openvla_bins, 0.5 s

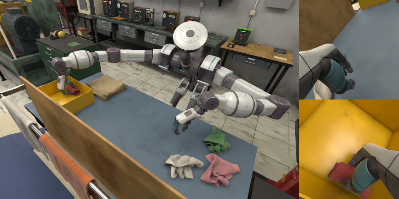R -662 -78 1333, 31 39 87, -53 83 -18, 25, tips 21 35 154, 30 80 155, 6 81 154. L 191 186 957, -5 79 61, 95 -15 27, 20, tips 21 -38 153, 30 -78 154, 6 -79 154. Base. Camera 825, 5 -79 -61

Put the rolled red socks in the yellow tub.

128 127 128 113 121 135 59 128 125 128 128 132 129 128 130 129 128 128 128 128 128 128 44 128 128 128 128 128 128 128 128 128 128 128 128
